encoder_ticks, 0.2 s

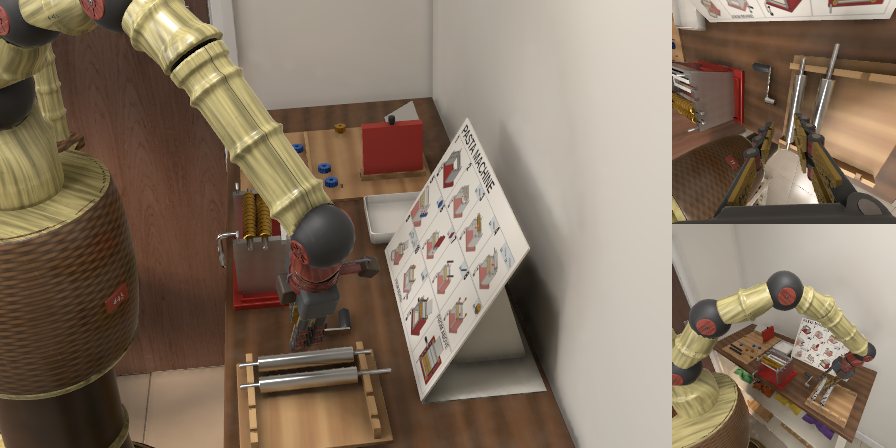R joints 14 41 22 72 16 71 114, 605 -71 107, -34 36 -87, 58 -65 -50, 32. Torso joints 275. Base. Camera 1177 -1131 1026, -37 77 -52, 91 40 -5
2211,2518,2296,2872,2231,2854,3350,32,275,0,0,2048

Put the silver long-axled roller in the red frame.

2255,2549,2289,2839,2259,2831,3390,32,275,0,0,2048
